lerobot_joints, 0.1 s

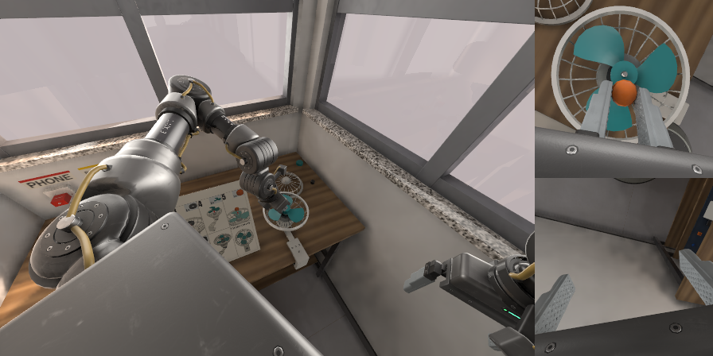R joints 127 23 -107 140 -63 20 -153, 358 -154 335, 0 0 -100, 0 100 0, 110. L joints 98 46 -118 139 -62 -40 -17, 452 264 183, 46 -10 -88, -21 -98 0, 25. Torso joints 812. Base. Head 40 45. Camera 116 51 711, 55 45 -70, 64 -77 0
{"right_j1.pos": 126.7, "right_j2.pos": 22.7, "right_j3.pos": -106.9, "right_j4.pos": 139.5, "right_j5.pos": -62.9, "right_j6.pos": 20.3, "right_j7.pos": -153.3, "right_grip.pos": 100, "left_j1.pos": 98.3, "left_j2.pos": 46.3, "left_j3.pos": -118.2, "left_j4.pos": 138.6, "left_j5.pos": -62.5, "left_j6.pos": -40.0, "left_j7.pos": -16.9, "left_grip.pos": 23, "t1.pos": 812.0, "forward.pos": 0.0, "left.pos": 0.0, "turn_left.pos": 0.0, "pan.pos": 39.6, "tilt.pos": 44.7}

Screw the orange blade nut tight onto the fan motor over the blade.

{"right_j1.pos": 126.6, "right_j2.pos": 22.9, "right_j3.pos": -107.0, "right_j4.pos": 139.3, "right_j5.pos": -63.0, "right_j6.pos": 20.3, "right_j7.pos": -153.7, "right_grip.pos": 100, "left_j1.pos": 97.9, "left_j2.pos": 46.1, "left_j3.pos": -117.7, "left_j4.pos": 136.9, "left_j5.pos": -61.8, "left_j6.pos": -39.2, "left_j7.pos": -18.4, "left_grip.pos": 0, "t1.pos": 812.1, "forward.pos": -0.2, "left.pos": 0.0, "turn_left.pos": 0.0, "pan.pos": 39.6, "tilt.pos": 44.7}
